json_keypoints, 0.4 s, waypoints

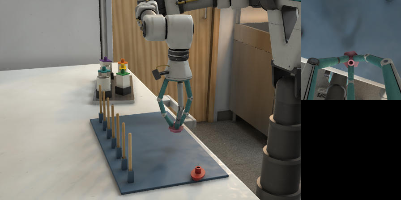R 434 8 944, 1 0 -100, -22 -98 -1, 11, tips 0 -11 199, 10 6 199, -11 6 199. Base. Camera 903 1022 1425, -33 -88 -34, -94 35 0
{"arm": {"points": [433.0, 7.6, 1064.4, 437.2, 23.1, 944.5, 430.4, -7.0, 944.3], "thumb": [0.0, -11.1, 199.3], "index": [10.4, 6.0, 199.0], "middle": [-10.6, 6.4, 199.3]}, "base": [0.0, 0.0, 0.000]}

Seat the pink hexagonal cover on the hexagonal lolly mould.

{"arm": {"points": [445.0, -158.9, 1089.9, 446.8, -149.2, 969.9, 443.8, -169.0, 969.9], "thumb": [0.0, -5.1, 197.3], "index": [2.2, 1.3, 195.8], "middle": [-1.3, 0.6, 196.3]}, "base": [0.0, 0.2, 0.000]}
